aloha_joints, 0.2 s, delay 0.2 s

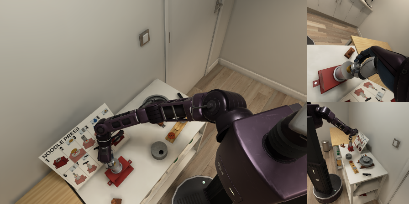R joints 32 37 -25 52 82 -73 -88, 492 -292 204, 0 0 -100, 31 95 0, 21, tips 13 23 104, 20 56 105, 6 56 105, -8 34 55, -18 32 50. Torso joints 929. Base. Camera 315 74 1097, -11 -59 -80, -96 27 -7
[0.557, 0.644, -0.433, 0.901, 1.438, -1.277, -1.543, 0.26, 0.013, 0.023, 0.104, 0.020, 0.056, 0.105, 0.006, 0.056, 0.105, -0.008, 0.034, 0.055, -0.018, 0.032, 0.050, 0.929, 0.000, 0.000, 0.000]

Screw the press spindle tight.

[0.297, 0.706, -0.340, 1.290, 1.182, -0.920, -0.744, 0.05, 0.014, 0.036, 0.101, 0.019, 0.050, 0.103, 0.005, 0.050, 0.103, -0.008, 0.034, 0.051, -0.017, 0.032, 0.047, 0.929, 0.000, 0.000, 0.000]
